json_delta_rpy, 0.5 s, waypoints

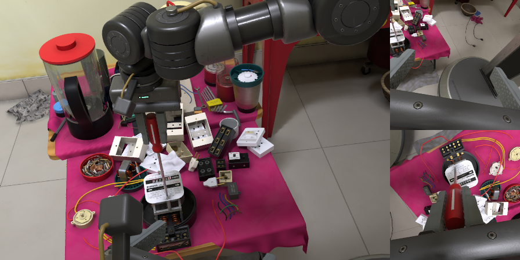R 439 -300 283, 0 0 -100, 99 -10 0, 20. L 369 45 428, -45 -74 -49, -87 50 5, 110. Camera 371 296 808, -1 -75 -66, -99 8 -9

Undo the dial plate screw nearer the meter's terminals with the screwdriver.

{"right": {"position": {"x": -5.9, "y": -2.8, "z": -0.1}, "rotation": {"roll": 0.0, "pitch": 0.0, "yaw": 67.2}, "grip": 0.00}, "left": {"position": {"x": 0.0, "y": 0.0, "z": -0.2}}}
